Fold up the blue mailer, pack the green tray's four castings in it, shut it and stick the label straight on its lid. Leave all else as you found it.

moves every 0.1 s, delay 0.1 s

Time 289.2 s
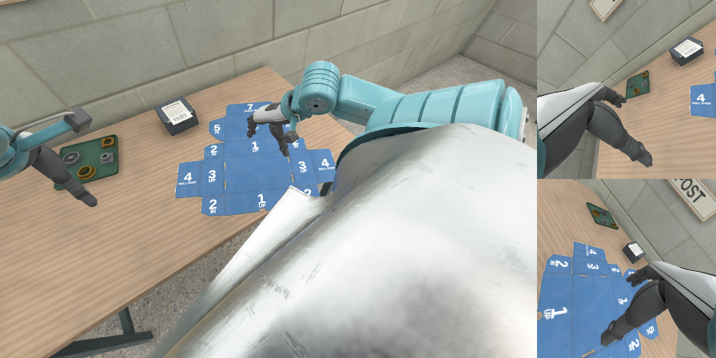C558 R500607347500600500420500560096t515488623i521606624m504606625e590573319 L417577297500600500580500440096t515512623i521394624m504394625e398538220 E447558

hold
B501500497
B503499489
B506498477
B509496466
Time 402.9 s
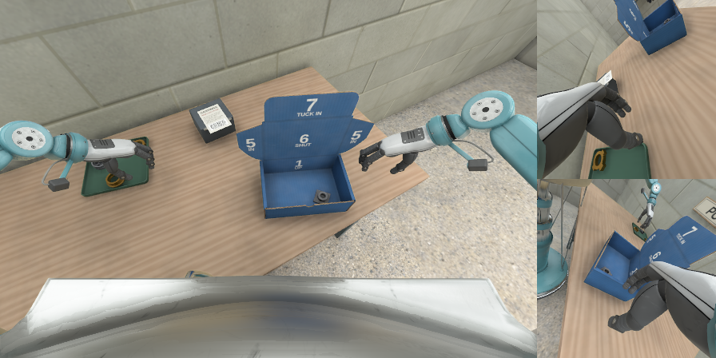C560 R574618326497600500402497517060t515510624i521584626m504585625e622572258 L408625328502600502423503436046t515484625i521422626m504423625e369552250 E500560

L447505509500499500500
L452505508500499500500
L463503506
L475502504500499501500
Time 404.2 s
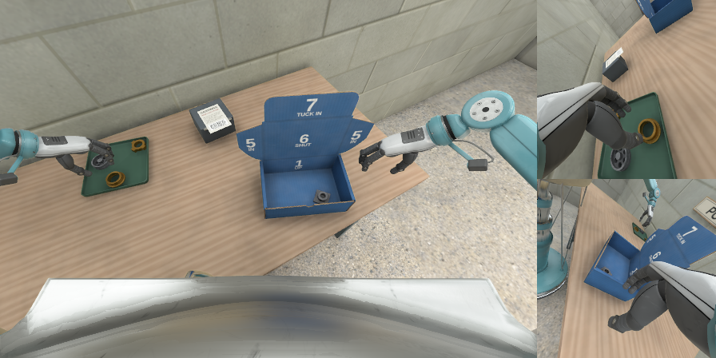C560 R574618326498600500402497517060t515510624i521584626m504585625e622572258 L379629333502600502425502434050t515485625i521420626m504421626e372558254 E500560

L502516500
L501515500
L501516500
L500515501
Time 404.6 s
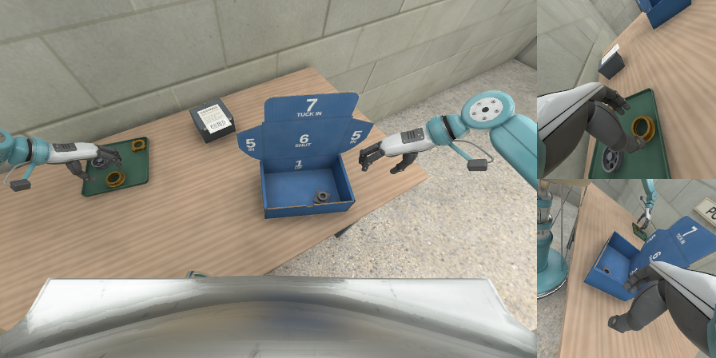C560 R574618326498600500402498517060t515510624i521584626m504585625e622572258 L379635333502600501425502434060t515491625i521416626m504416625e373560255 E500560

L501515500
L501514500
L500511500
L500506500
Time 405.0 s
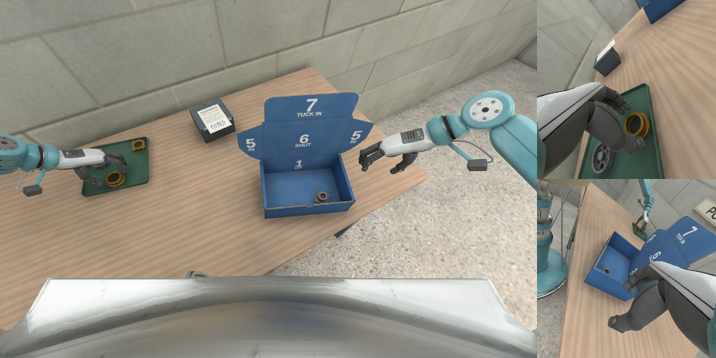C560 R574618326498600500402497517060t515510624i521584626m504585625e622572258 L380642333502600501425502434060t515491625i521416626m504416625e376564257 E500560

hold
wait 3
Lt500496500i500502500m500503500
Lt500494500i500504500m500505500
Li500504500m500505500
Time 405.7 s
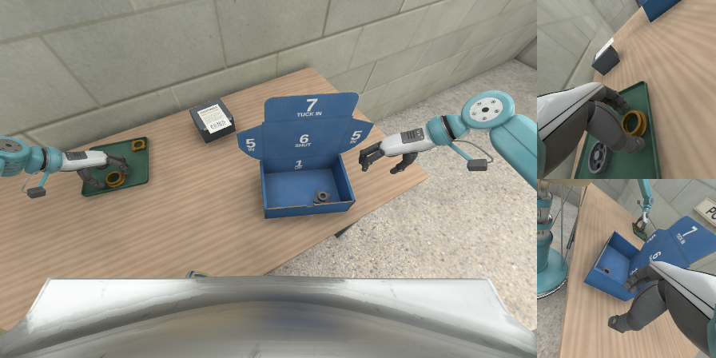C560 R574618326498600500402497517060t515510624i521584626m504585625e622572258 L380643333502600502425502434059t515490625i521416626m504416625e376564257 E500560

Lt500495500i500505500m500505500
Lt500496500i500505500m500505500
Lt500496500i500505500m500505500
Lt500496500i500506500m500505500
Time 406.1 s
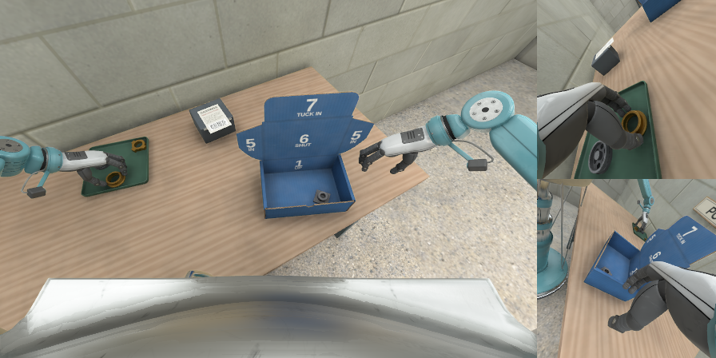C560 R574618326498600500402498517060t515510624i521584626m504585625e622572258 L380643333502600502425502434045t515483625i521423626m504424626e376564257 E500560

Lt500496500i500506500m500505500
Lt500500499i500501500m500502500
Lt501488498i499507499m500504499
Lt502475494i499515496m501507497
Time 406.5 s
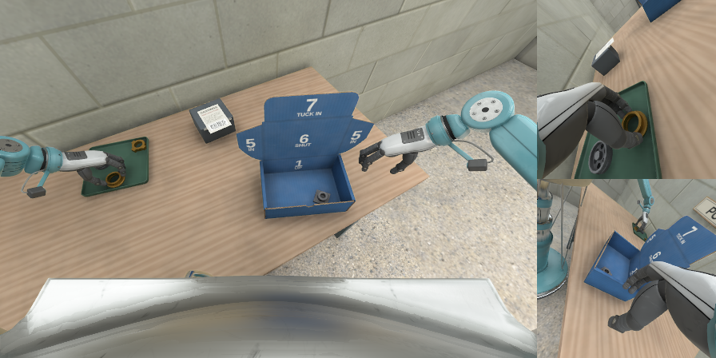C560 R574618326498600500402498517060t515510624i521584626m504585625e622572258 L380643333502600502425502434040t515482624i521426626m504427626e376564257 E500560

Lt503466490i499521494m501510496
Lm501511496
Lt503467490i499522494m500511497
hold
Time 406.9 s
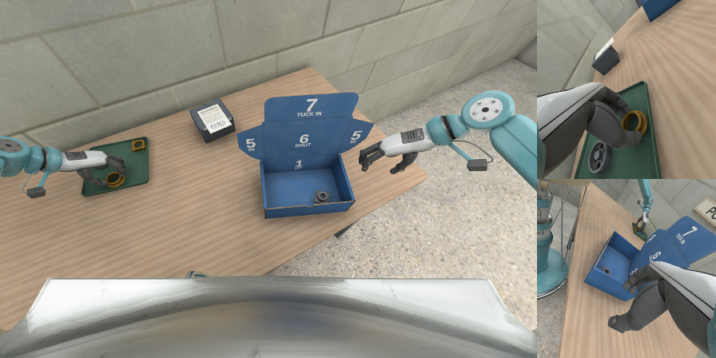C560 R574618326498600500402498517060t515510624i521584626m504585625e622572258 L380643333502600502425502434037t515480624i521427626m504429625e376564257 E500560

hold
hold
L500499500
L500496500
L500486500
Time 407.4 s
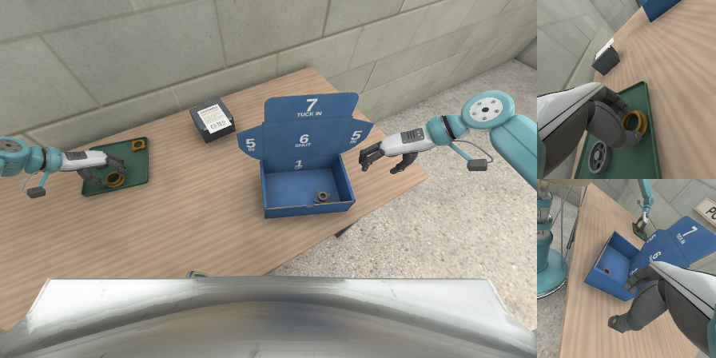C560 R574618326498600500402498517060t515510624i521584626m504585625e622572258 L380643333502600502425502434036t515480624i521428626m504429625e376564257 E500560

L501475500
L507465499
L516462498
L532472495500502500500
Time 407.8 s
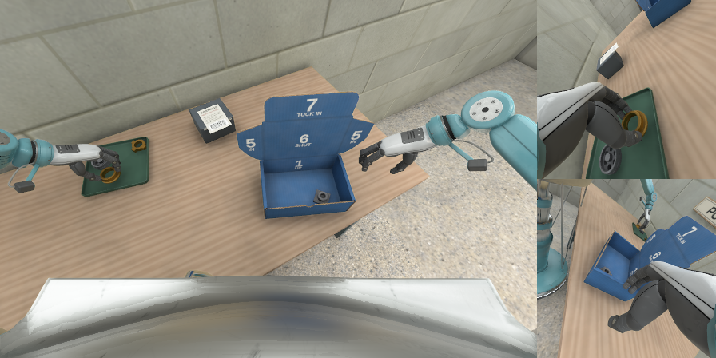C560 R574618326498600500402498517060t515510624i521584626m504585625e622572258 L381633332502600502425502434036t515480624i521428626m504429625e372559254 E500560

L546484492500504499500
L553492491500505499500
L554495491500505500500
L554496491500505500500e500497503
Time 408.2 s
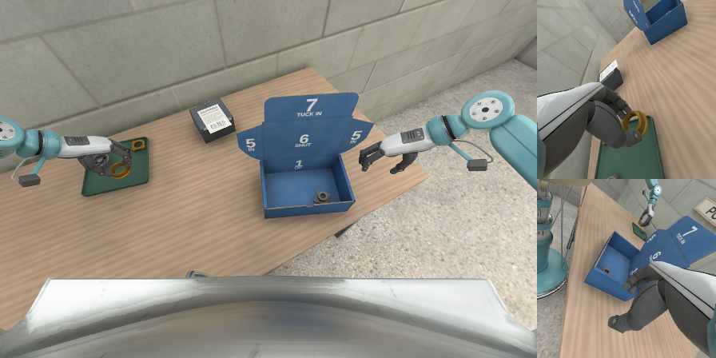C560 R574618326498600500402498517060t515510624i521584626m504585625e622572258 L398625330502600502422502437036t515480624i521428626m504429625e370553250 E500560

L555496492500504499500
L555495492500504499500
L555495491500504499500
L554495491500504499500
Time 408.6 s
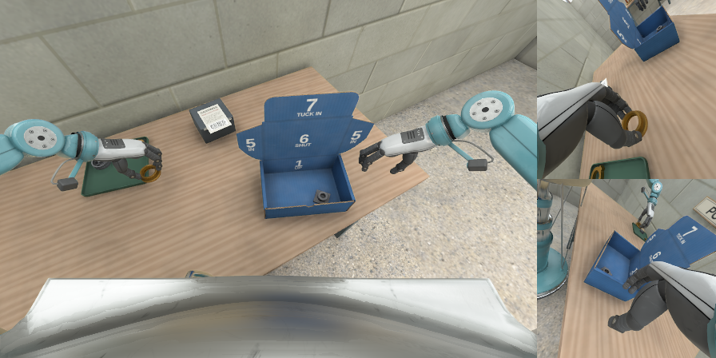C560 R574618326498600500402498517060t515510624i521584626m504585625e622572258 L424623326502600502418503443036t515480624i521428626m504429625e371555253 E500560

L554496491499504500500
L554496492499504500500
L555495492500504499500
L555495491500505499500
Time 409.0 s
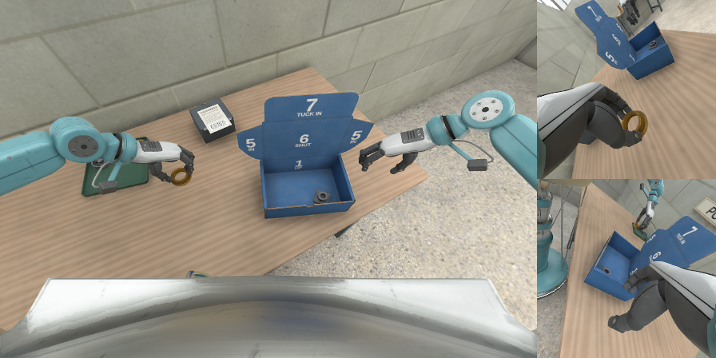C560 R574618326498600500402498517060t515510624i521584626m504585625e622572258 L447621322502600501415502448036t515480624i521428626m504429625e376562261 E500560

L554495491500505499500
L554496494500505500500
L555496496500505500500
L555497501500504500500e536517531
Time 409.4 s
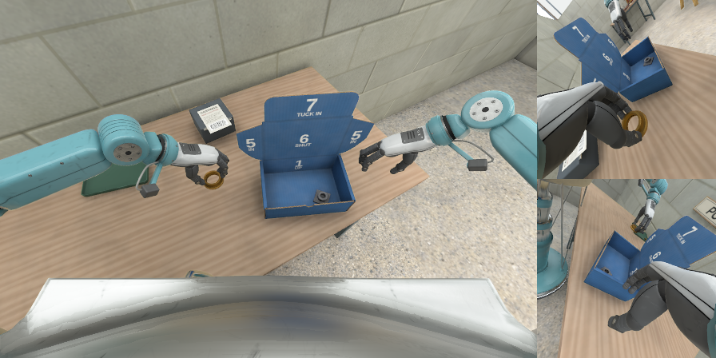C560 R574618326498600500402498517060t515510624i521584626m504585625e622572258 L470620319502600501411502454036t515480624i521428626m504429625e388571273 E500560

L554497506500503500500
L553498512500502500500
L552499516500502499500
L552500518501503499500
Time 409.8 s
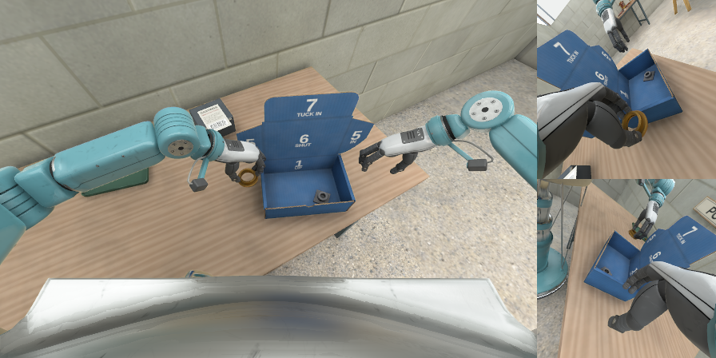C560 R574618326498600500402498517060t515510624i521584626m504585625e622572258 L490619322502600501410502457036t515480624i521428626m504429625e401576283 E500560

L550502518501503500500t502467489m501509497
L539514515501502500500
L526528510500502499500
L512538505500501499500
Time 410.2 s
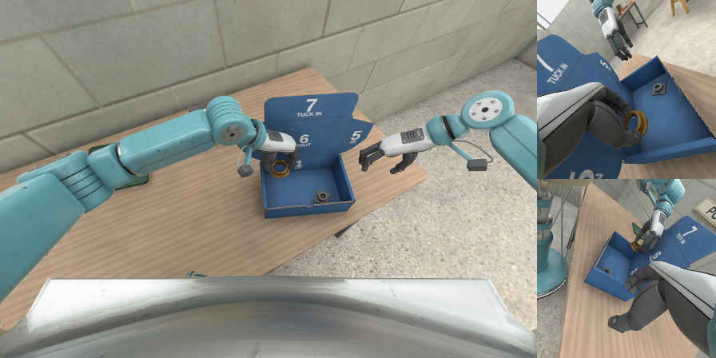C560 R574618326498600500402498517060t515510624i521584626m504585625e622572258 L511623330502600501408502461036t514479624i521427626m504428625e423580291 E500560

L503541502
L499535500
L499525500
L500517500
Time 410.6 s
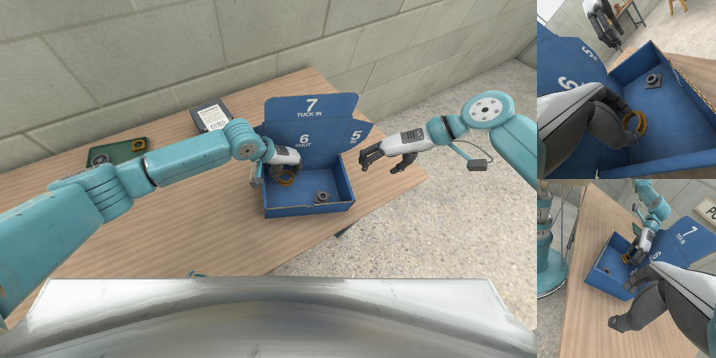C560 R574618326498600500402498517060t515510624i521584626m504585625e622572258 L513637331503600501408503462036t514479624i521427626m504428625e426584289 E500560

L500513500
L499508500
L499503500
hold
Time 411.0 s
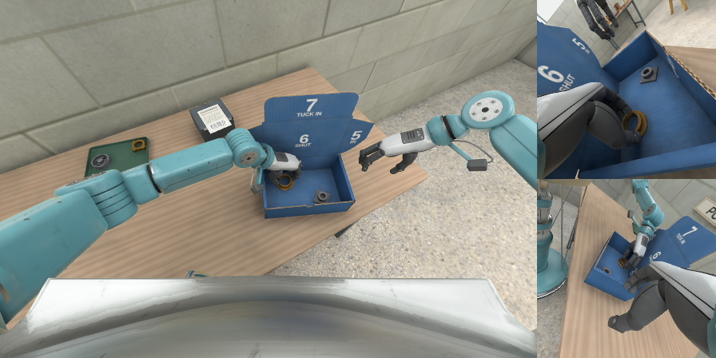C560 R574618326498600500402498517060t515510624i521584626m504585625e622572258 L513643331503600501408503462036t514479624i521427626m504428625e427586287 E500560

hold
Lt502483497i500512498m500505499
Lt499500500i500501500m500501500
Lt500501500i500499500m500499500
Lt500501500i500498500m500498500
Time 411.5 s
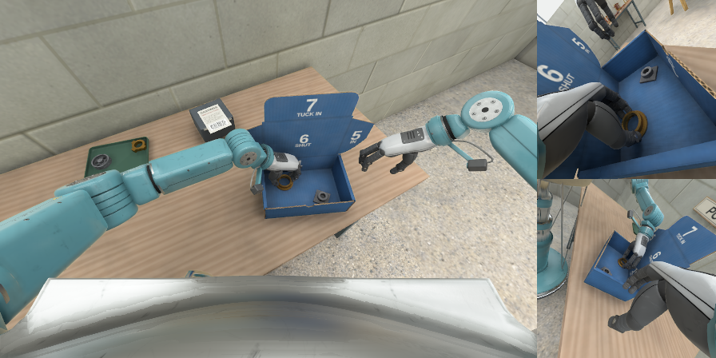C560 R574618326498600500402498517060t515510624i521584626m504585625e622572258 L513643331503600501408503462039t514481625i521426626m504428625e427586287 E500560

Lt500501500i500498500m500498500
Lt500502500i500497500m500497500
Lt501508500i500493500m500492500
Lt501509500i500492500m500490500
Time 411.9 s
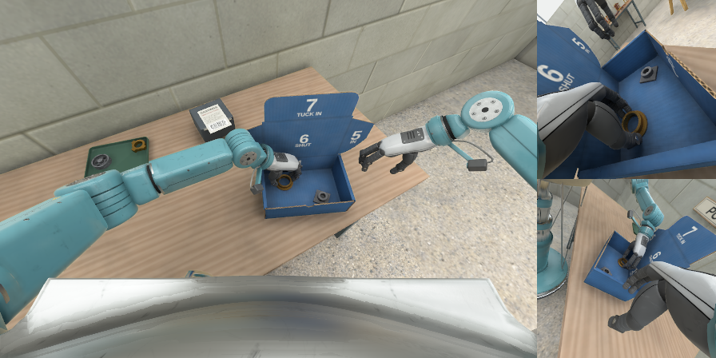C560 R574618326498600500402497517060t515510624i521584626m504585625e622572258 L513643331503600501408503462047t514485625i521422626m504423625e427586287 E500560

Lt501506500m500493500
hold
hold
hold
L500494500
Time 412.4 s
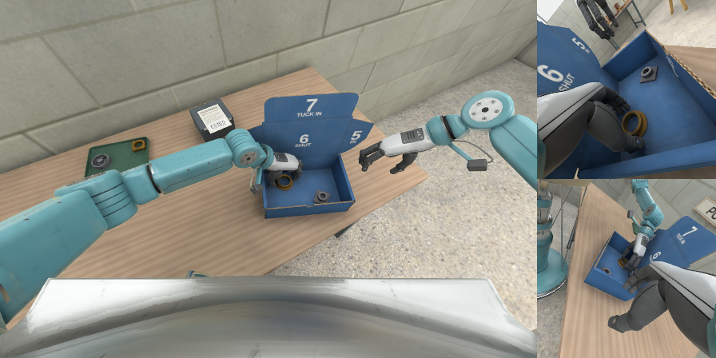C560 R574618326498600500402497517060t515510624i521584626m504585625e622572258 L513643331503600501408503462059t515490625i521416626m504416625e427586287 E500560

L500481500
L500468500e493487510
L500459500
L495457498500499501500
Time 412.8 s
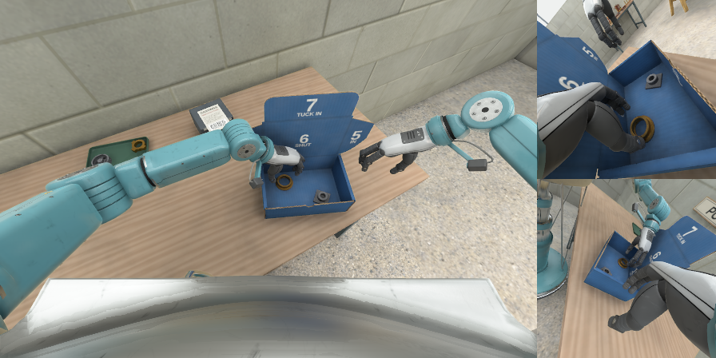C560 R574618326497600500402497517060t515510624i521584626m504585625e622572258 L513633331503600501408503462059t515490625i521416626m504416625e426583289 E500560

L484460494500497501500
L470471488500495500500
L457487483500493500500
L448498481499491500500
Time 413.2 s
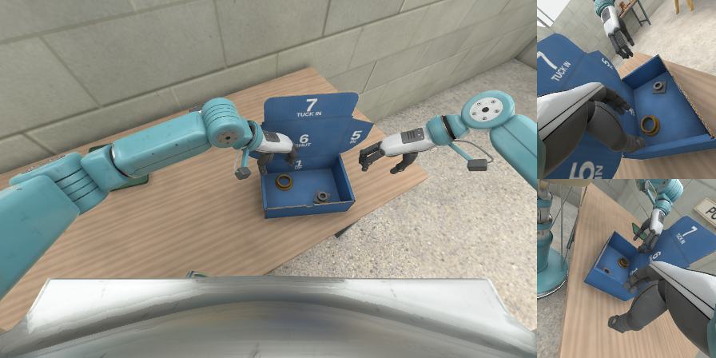C560 R574618326497600500402497517060t515510624i521584626m504585625e622572258 L502619326502600502411503455059t515490625i521416626m504416625e412578288 E500560

L445501482499491500500
L445501486500491500500
L444502492500491500500
L443503499499490500500
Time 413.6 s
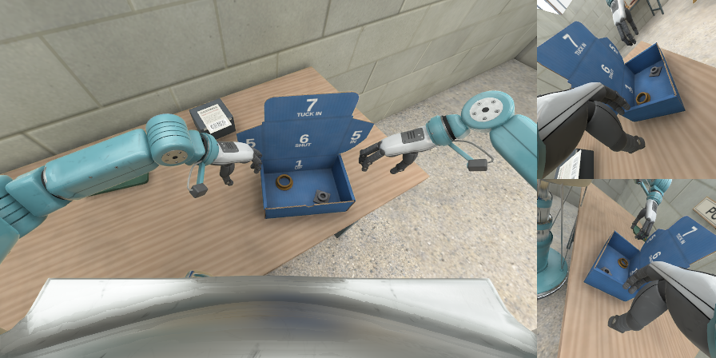C560 R574618326497600500402497517060t515510624i521584626m504585625e622572258 L481619320502600502417503445059t515490625i521416626m504416625e396576278 E500560

L443504506499488500500
L444504512500487500500
L444504515500488501500
L444504515500489501500
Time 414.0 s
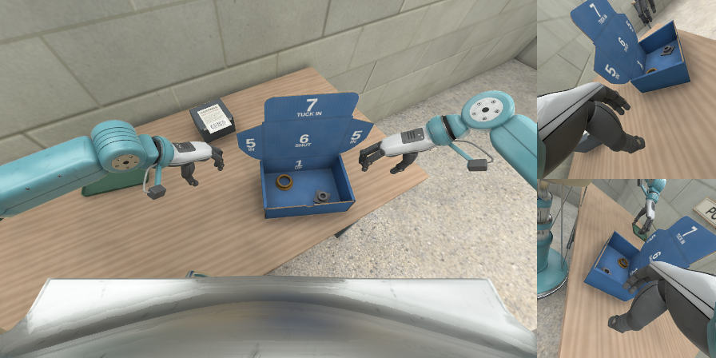C560 R574618326497600500402497517060t515510624i521584626m504585625e622572258 L457620323502600502427503431059t515490625i521416626m504416625e381569265 E500560

L445505515500489500500e482477482
L445505515500489500500
L444504516500488500500
L444504515500488500500
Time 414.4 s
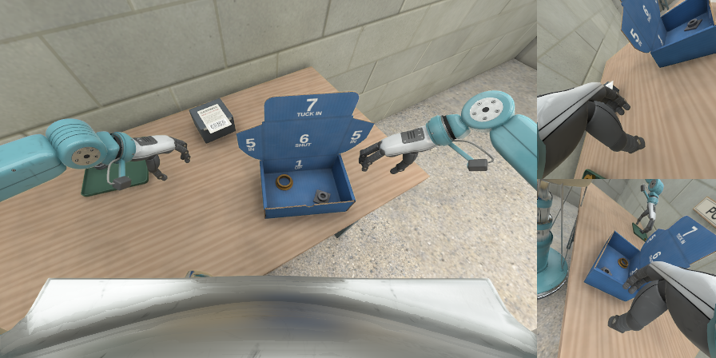C560 R574618326497600500402497517060t515510624i521584626m504585625e622572258 L431622330502600502441503419059t515490625i521416626m504416625e372558255 E500560

L444504515500489500500
L445504515500489501500
L445504516500489501500
L445504515500489500500
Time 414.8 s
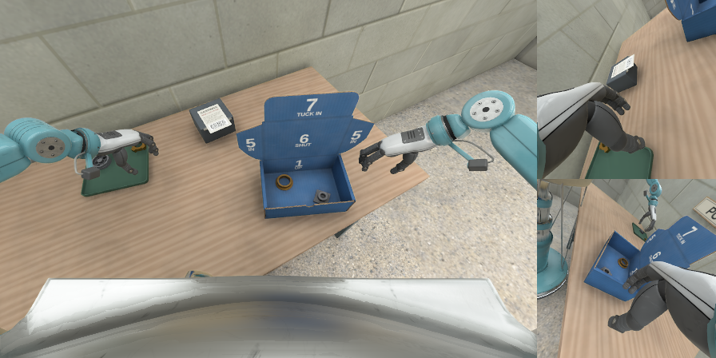C560 R574618326497600500402497517060t515510624i521584626m504585625e622572258 L407624337501600502455503411059t515490625i521416626m504416625e370554251 E500560

L444504515500488500500
L444505515500488501500
L444505515500489501500
L446504515500489500500
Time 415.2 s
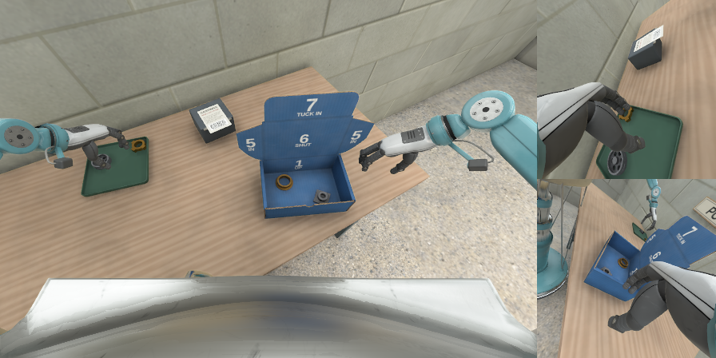C560 R574618326498600500402497517060t515510624i521584626m504585625e622572258 L386626342501600502469502405059t515490625i521416626m504416625e370554251 E500560

L448504515500489500500
L456503512501491501500
L467502509500493501500
L480502505500496501500
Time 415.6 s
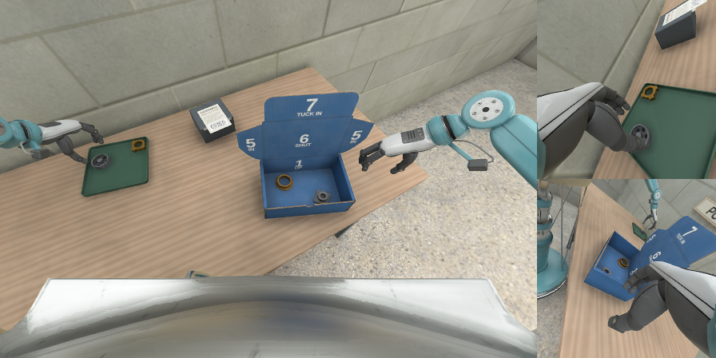C560 R574618326498600500402498517060t515510624i521584626m504585625e622572258 L365627348501600502484503401059t515490625i521416626m504416625e373558257 E500560

L491501503
L496500501500499501500
L499500500500499500500
hold
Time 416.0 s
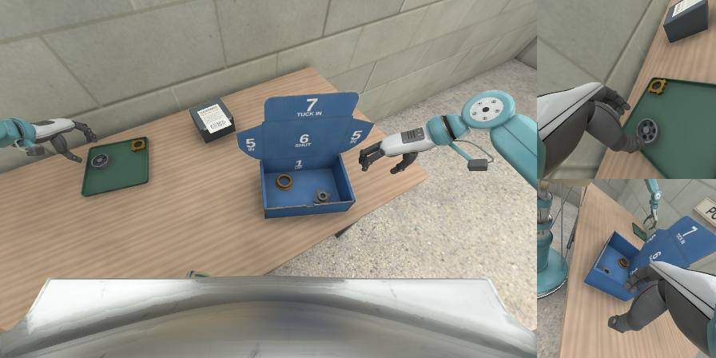C560 R574618326498600500402498517060t515510624i521584626m504585625e622572258 L362627349501600503486503401059t515490625i521416626m504416625e374559258 E500560

L500500500
hold
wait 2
L500509500t500504500i500496500m500496500
L501518500
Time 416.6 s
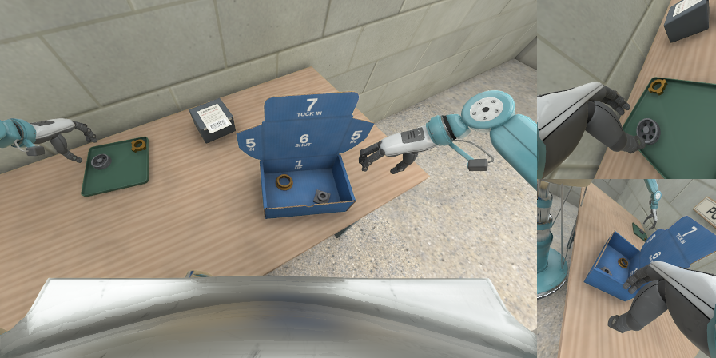C560 R574618326498600500402497517060t515510624i521584626m504585625e622572258 L362629349501600503486503401061t515491625i521415626m504415625e374559259 E500560

L501522500e506509507
L500522501
L500521501
L500520500
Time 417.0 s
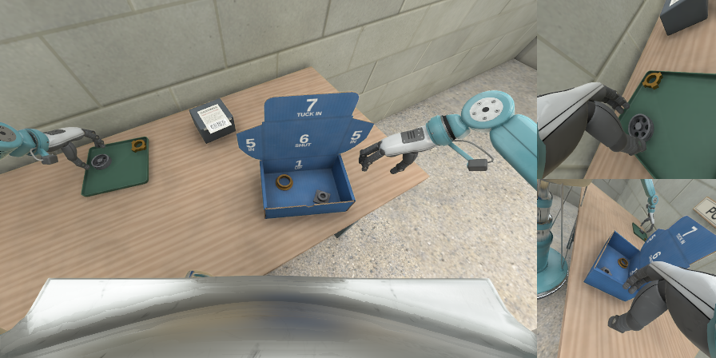C560 R574618326498600500402498517060t515510624i521584626m504585625e622572258 L363638349501600503485503401066t515494625i521412626m504412625e377564262 E500560

L500517500
L500513499
L500507500
L500503500
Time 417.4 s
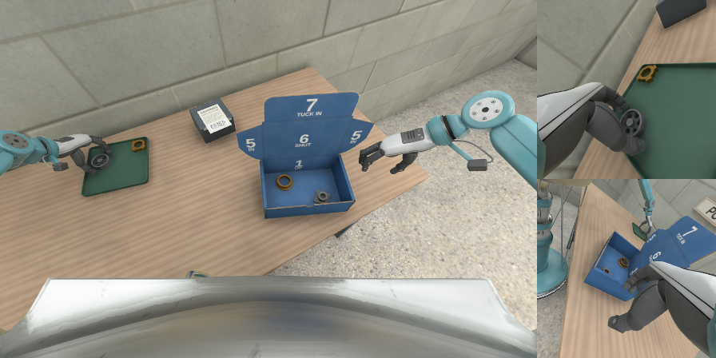C560 R574618326498600500402498517060t515510624i521584626m504585625e622572258 L363643349501600503485503401067t515494625i521412626m504412625e380567263 E500560

hold
hold
Lt500498500m500503500
Lt500496500i500502500m500505500
Lt500496500
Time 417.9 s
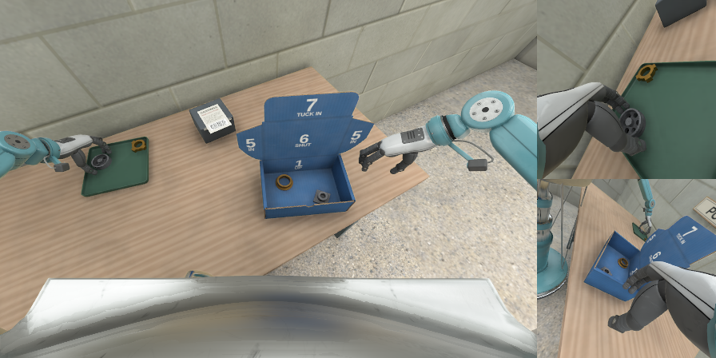C560 R574618326498600500402497517060t515510624i521584626m504585625e622572258 L363644349501600503486503401065t515493625i521412626m504414625e380568263 E500560

Lt500496500i500503500m500505500
Lt500496500m500505500
Lt500496500i500503500m500505500
Lt500496500m500505500
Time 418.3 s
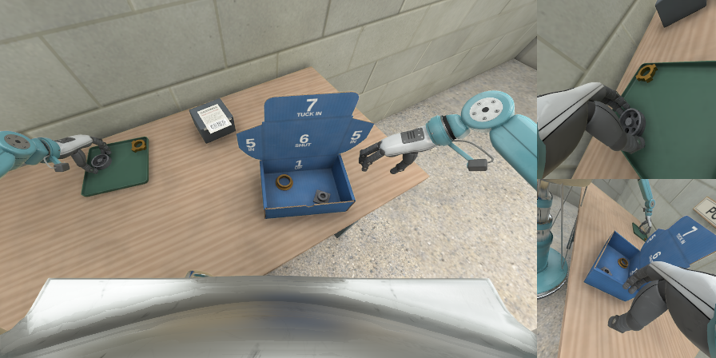C560 R574618326498600500402497517060t515510624i521584626m504585625e622572258 L363644349501600503486503401057t515489625i521415626m504419625e380568263 E500560

Lt500496500i500503500m501500500
Lt500496500i500503500m500499500
Lt500501500i500504500
Li500505500
Li500505500
Lt500493499i500504499m500502499
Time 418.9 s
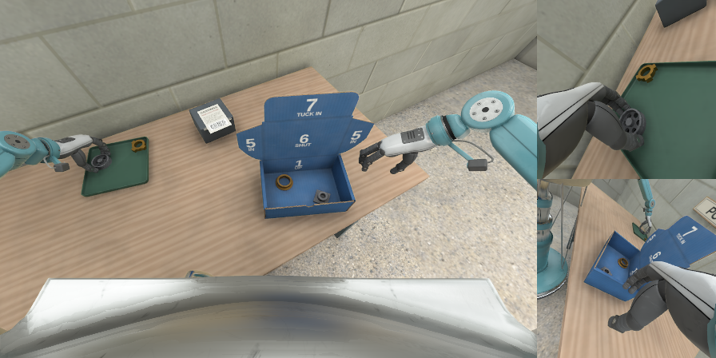C560 R574618326498600500402497517060t515510624i521584626m504585625e622572258 L363644349501600503486503401051t515487625i521420626m504420625e380568263 E500560

Lt501480497i499511498m500507499
Lt502468493i499518496m500510498
Lt503467492i499521496m501510498
Lt503467491i499523494m501512497
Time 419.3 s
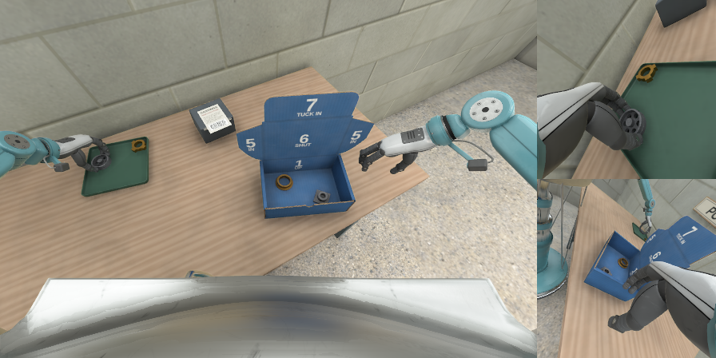C560 R574618326498600500402497517060t515510624i521584626m504585625e622572258 L363644349501600503486503401045t515483624i521422625m504423625e380568263 E500560

Lm501513497
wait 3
L500499500
L500496500
L499486500
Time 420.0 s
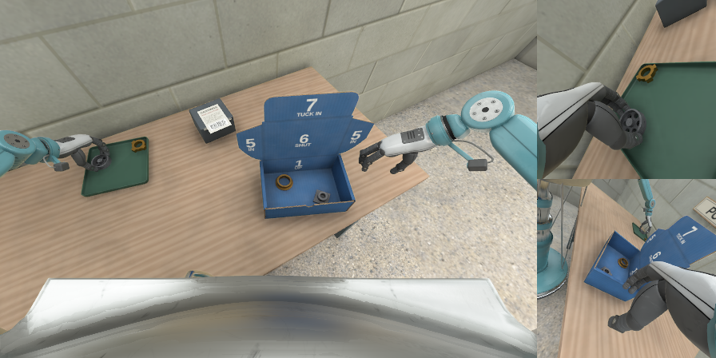C560 R574618326498600500402497517060t515510624i521584626m504585625e622572258 L363643349501600502485502401044t515483624i521423625m504424625e380567263 E500560

L500475500
L506465499
L514461496500501500500
L528470492500505500500
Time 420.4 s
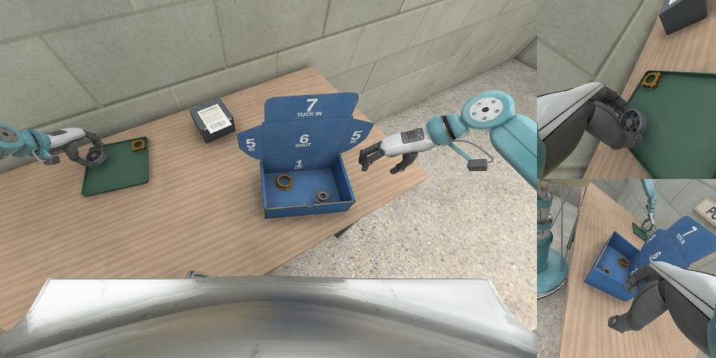C560 R574618326498600500402497517060t515510624i521584626m504585625e622572258 L364632349500600503485503401044t515483624i521423625m504424625e374559258 E500560

L541482489500509500500
L550492487500511500500
L552495485500511499500
L554496485500511499500e496491495
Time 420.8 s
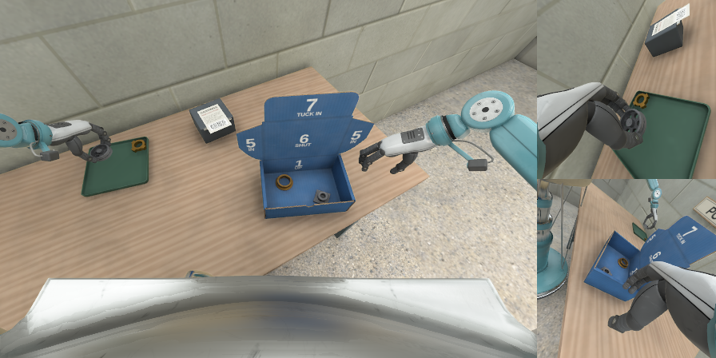C560 R574618326498600500402498517060t515510624i521584626m504585625e622572258 L379625345500600503475503403044t515483624i521423625m504424625e371555253 E500560

L553496485500511500500
L553496486500510500500
L554496486499510499500
L554496486499511499500
